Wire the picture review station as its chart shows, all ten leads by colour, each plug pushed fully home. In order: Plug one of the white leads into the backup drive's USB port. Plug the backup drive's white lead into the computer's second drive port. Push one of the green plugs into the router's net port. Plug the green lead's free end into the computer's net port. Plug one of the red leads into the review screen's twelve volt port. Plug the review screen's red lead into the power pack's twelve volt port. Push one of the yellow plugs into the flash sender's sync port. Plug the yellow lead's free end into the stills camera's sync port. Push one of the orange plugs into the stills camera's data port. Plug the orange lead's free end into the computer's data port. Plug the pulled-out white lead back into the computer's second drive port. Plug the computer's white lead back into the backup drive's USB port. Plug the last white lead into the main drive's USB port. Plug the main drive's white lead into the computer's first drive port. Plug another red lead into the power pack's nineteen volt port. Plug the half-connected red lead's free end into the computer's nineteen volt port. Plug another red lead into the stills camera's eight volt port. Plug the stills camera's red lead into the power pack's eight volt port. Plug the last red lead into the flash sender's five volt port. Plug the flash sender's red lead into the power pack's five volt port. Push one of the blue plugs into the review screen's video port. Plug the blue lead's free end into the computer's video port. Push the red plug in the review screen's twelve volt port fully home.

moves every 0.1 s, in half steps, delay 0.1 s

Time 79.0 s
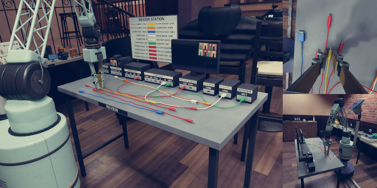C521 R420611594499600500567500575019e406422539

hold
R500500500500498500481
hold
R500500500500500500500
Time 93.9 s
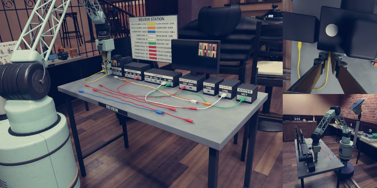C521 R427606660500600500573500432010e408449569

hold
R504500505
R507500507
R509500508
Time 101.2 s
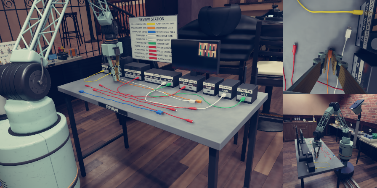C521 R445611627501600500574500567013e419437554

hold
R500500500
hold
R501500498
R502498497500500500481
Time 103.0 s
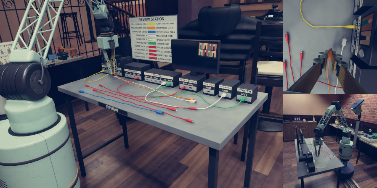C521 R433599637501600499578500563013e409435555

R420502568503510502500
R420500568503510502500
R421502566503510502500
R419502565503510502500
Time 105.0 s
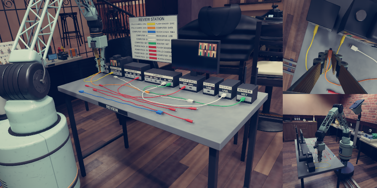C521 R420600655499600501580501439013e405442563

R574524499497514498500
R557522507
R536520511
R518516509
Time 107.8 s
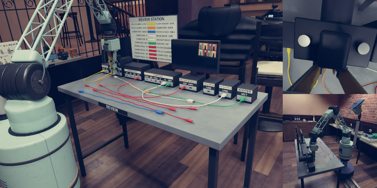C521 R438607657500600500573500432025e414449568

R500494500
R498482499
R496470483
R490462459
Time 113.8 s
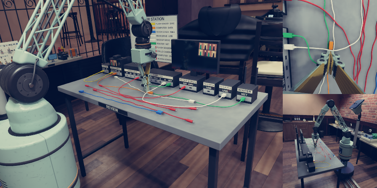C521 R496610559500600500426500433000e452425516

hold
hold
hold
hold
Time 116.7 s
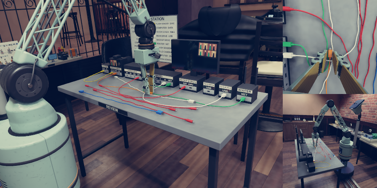C521 R500611553500600500426500433021e454425513

R500500500500500500479
hold
hold
hold
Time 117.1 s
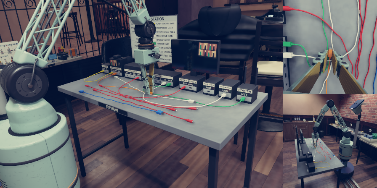C521 R500611553500600500426500433013e454425513

hold
hold
R498492499
R492484497
R474486496
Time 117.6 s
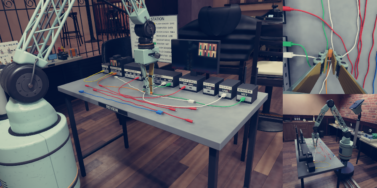C521 R500609553500600500426500433013e453424512

R458496492
R450502490
R451500488
R456502491
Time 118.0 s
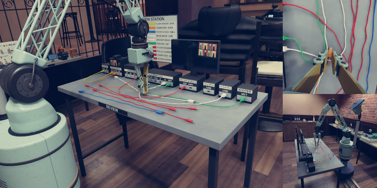C521 R490609551502600500426501433013e447421512

R460508492500500504500
R475512494
R490514496499498502514
R498508496499498502506
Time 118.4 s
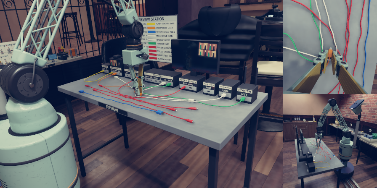C521 R485611550501600500426501433013e446420513

R498504499
hold
hold
R498500499
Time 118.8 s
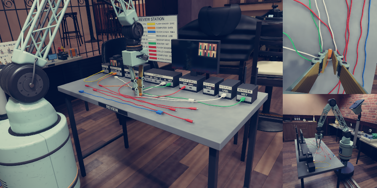C521 R485611550501600500426501433019e446421513

R497500501
R497500501499500502490
R499502502499500502490
R500502500500500500490
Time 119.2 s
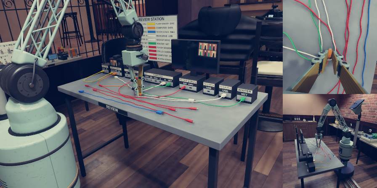C521 R485611550500600500426500433018e446421513

hold
R498500499499498502493
R498500499499498502493
R498502499500500500493
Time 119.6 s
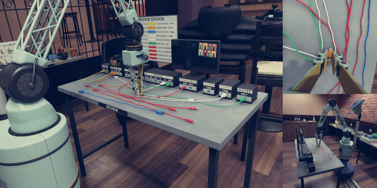C521 R485611550500600500426500433013e446421513

hold
hold
hold
R499486497
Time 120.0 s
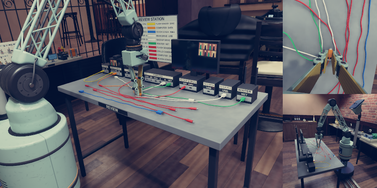C521 R485611550501600500426501433013e446421513

R500470500499498502500
R499448509499488502500
R502438523499474502500
R503454537499454502500
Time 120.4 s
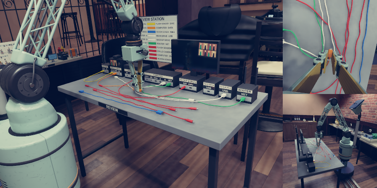C521 R485601552501600500432501426013e440416508

R505484553499436502500
R506502563499428502500
R506502563500428500500
R507502561503430499500
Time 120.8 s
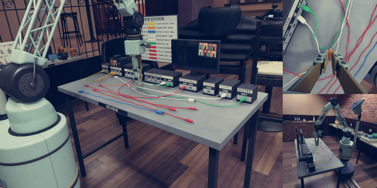C521 R486599565500600498478498403013e440419515

R507502561504430500500
R504502561503430502500
R502502560502430501500
R505502560503430499500
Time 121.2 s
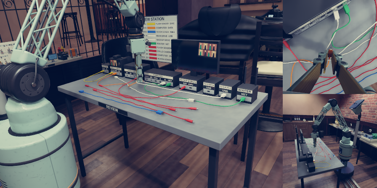C521 R488599578500600498531498405013e441423522

R506502563504430500500
R508510571503438502500
R513518577502450501500
R518524570503472499500
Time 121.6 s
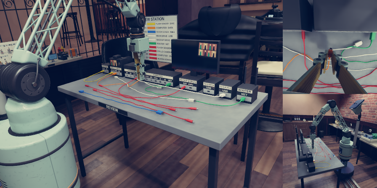C521 R490601592500600498571499429013e443429531

R517526556
R514524535506500499500
R510516518
R506508506
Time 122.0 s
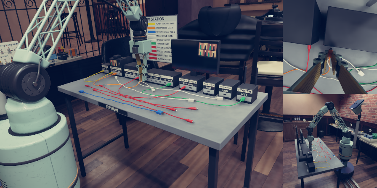C521 R492606601500600499574499432013e446435537

hold
hold
hold
R504500505
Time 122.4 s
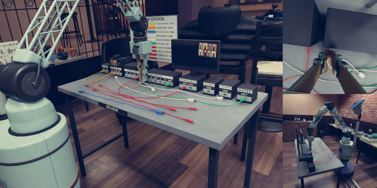C521 R493606601500600500573500432013e446434537

R509500508
R511500509
R509500508
R506500509
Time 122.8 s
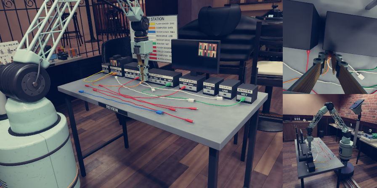C521 R494606602500600499573500432013e447436538

R511500512
R514500516
R516500520
R516500520
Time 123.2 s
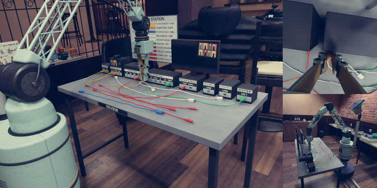C521 R494606603498600497573500432013e448437539

hold
hold
R510500511
R504500505
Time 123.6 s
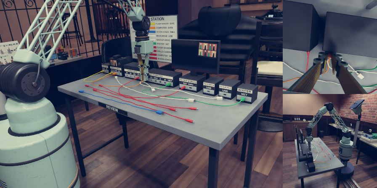C521 R494606603498600498573500432013e447437539

R494500494
R487498487
R483498482
R488500485
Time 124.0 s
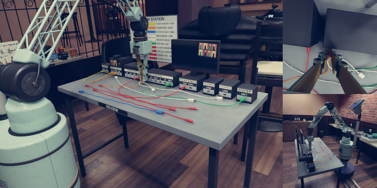C521 R492606600501600501573500432013e445434536

R492502490
hold
hold
R500500500499500502500
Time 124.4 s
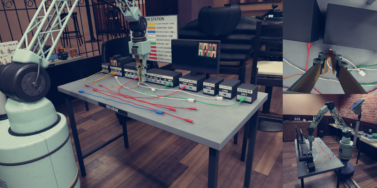C521 R491606599500600500573500432013e445433536

hold
hold
hold
R496492495
R486484492
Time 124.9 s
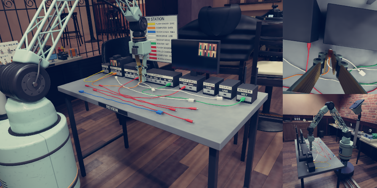C521 R491606599500600500573500432013e445433536

R466480490
R447482495
R439496500
R446516507
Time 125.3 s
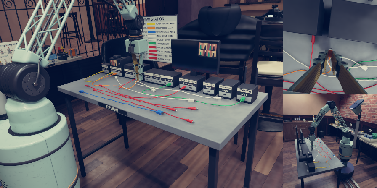C521 R483602598501600500573500432013e438428534

R467532508
R487534501
R498528499
R500520500
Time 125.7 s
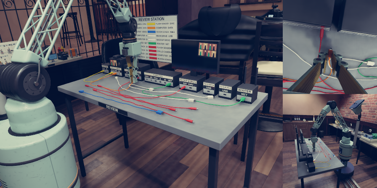C521 R477609598500600499573499432013e438431538

hold
hold
R498500499
hold
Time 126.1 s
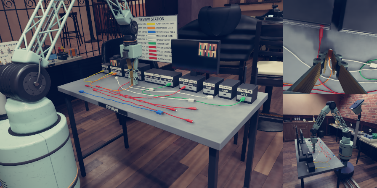C521 R477610598500600500573500432013e438432538

hold
hold
R500502500500500500521
hold
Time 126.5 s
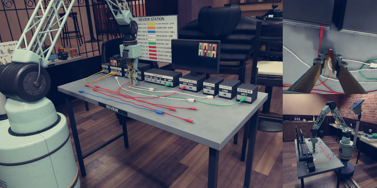C521 R477611598500600500573500432013e438432538

R500500500
hold
hold
R500492500
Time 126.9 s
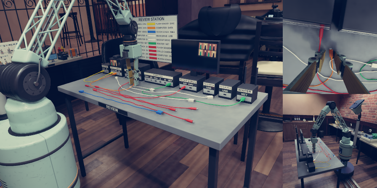C521 R477611598500600500573500432034e438432538

R500478500
R500462500
R500452500
R502458501
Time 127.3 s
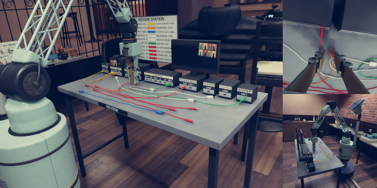C521 R477605598500600500573500432034e436428534

R502472501
R502488501
hold
hold
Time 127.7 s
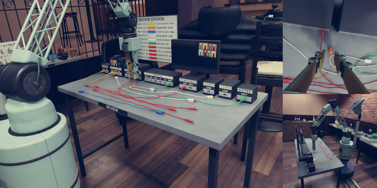C521 R477599598500600500573500432034e435426532

R502508501500494500487
R503514499500486500500
R502526497500476500500
R502534497500470500500
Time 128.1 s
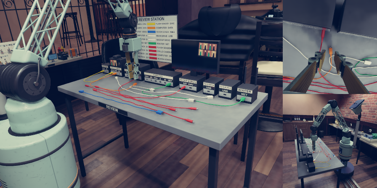C521 R477601598500600500578500438029e436428534

R504538498501476498500
R503534499501486498500
R501526498
R500518500
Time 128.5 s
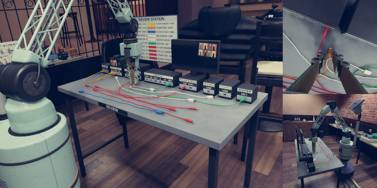C521 R478609598500600500587500450021e439431538

R498508499500500500500
hold
hold
R500500500500500500479
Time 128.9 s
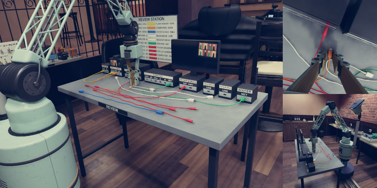C521 R477611598500600500587500450021e439432538

hold
hold
hold
hold
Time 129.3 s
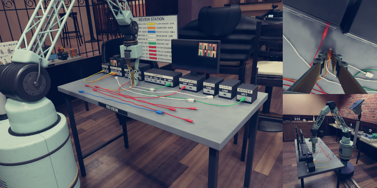C521 R477611598500600500587500450013e439432538

hold
R500486500
R503472499500502500500
R509448494500508500500
R520440491500518500500
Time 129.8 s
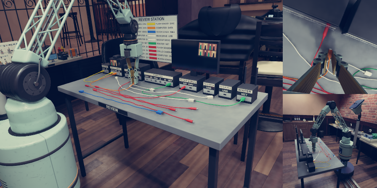C521 R478607598500600500586500449013e437429535

R543466496500528500500
R562508506499532502500
R562532518499522502500
R545528526
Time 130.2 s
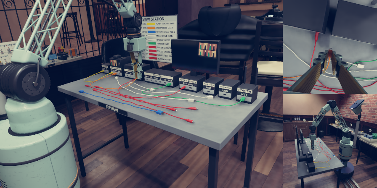C521 R488602598499600500574501433013e444431534

R526522523
R515518514500500496500
hold
hold
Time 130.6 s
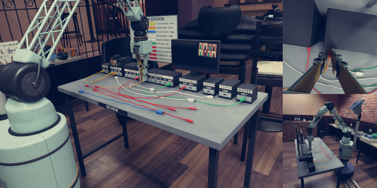C521 R493607602500600499573500432013e446435538

hold
hold
R504500505
R506500509
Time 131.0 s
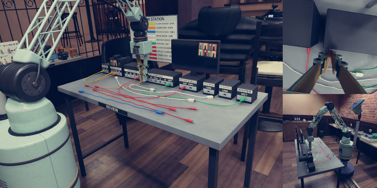C521 R493607602500600500573500432013e446435537

R508500510
R507500507
R509502508
R511502512
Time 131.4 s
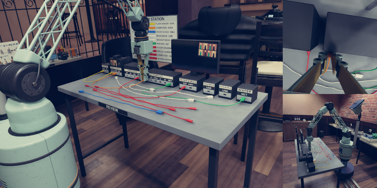C521 R494606603500600499573500432013e447436538

R513502513
R513502513
R510502511
hold
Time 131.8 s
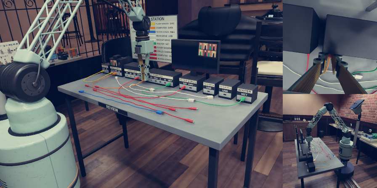C521 R495606604499600498573500432013e448437539

hold
R504502505
R498502499
hold
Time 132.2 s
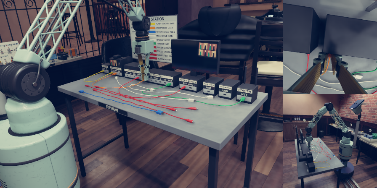C521 R495606604500600499573500432013e447436538

R499500497
hold
hold
R498502499500500500515
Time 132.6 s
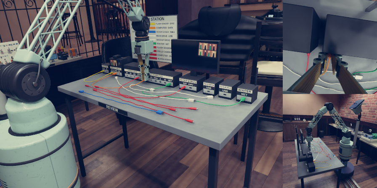C521 R495606604500600500573500432013e447436538

R498500499499500502508
hold
hold
hold
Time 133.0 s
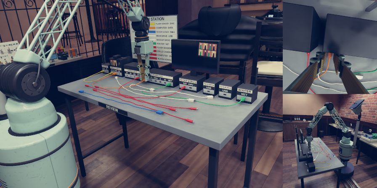C521 R495606604500600500573500432024e447436538

hold
R500498500
R498490499
R497478493
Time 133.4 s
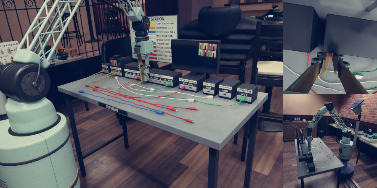C521 R495606604500600500573500432021e447436538

R495466473
R493460451500504500535
R493474427500522500500
R500492417500542500500
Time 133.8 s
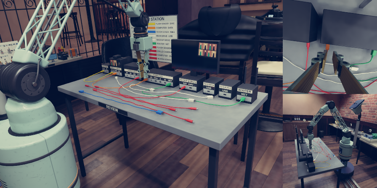C521 R494599594500600501568500427026e444428529

R507502432499558502500
R514500452499570502500
R518502467496574502500
R518500467496574502500
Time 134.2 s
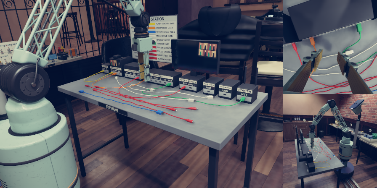C521 R496599582500600501525501403056e445425522

R519502469497572501500
R518502467498572499500
R518502467498572499500
R517500468498570499500
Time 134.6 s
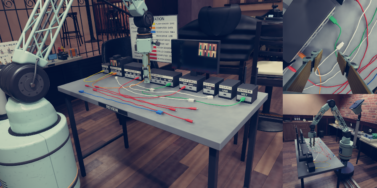C521 R500599575500600501470501405056e448424519

R516500470498564499500
R514502474497556501500
R510502480499546502500
R510502485500534500500
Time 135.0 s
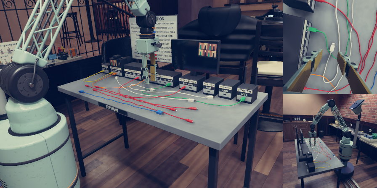C521 R503600569499600500432500426056e450424516

R505500489498522499500
R503500495498514499500
R501500498
hold
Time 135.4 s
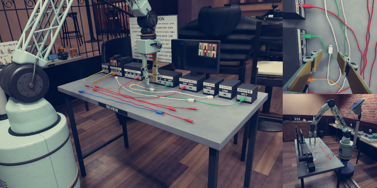C521 R504600567500600500424500435056e450424515

hold
R498514499500494500471
R498528496500490500500
R498542496500490500500
